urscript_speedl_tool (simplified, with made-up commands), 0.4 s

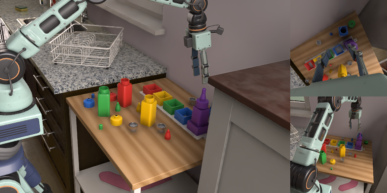R 240 482 1144, 20 98 4, 28 -2 -96, 68. Base. Camera 700, 2 46 89, 100 -5 0

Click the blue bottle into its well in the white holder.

speedl(in_tool([0.127, 0.096, 0.137, -0.01, 0.09, 0.11]), a=5)
rq_move(129)
set_base([0.000, 0.000, 0.000])
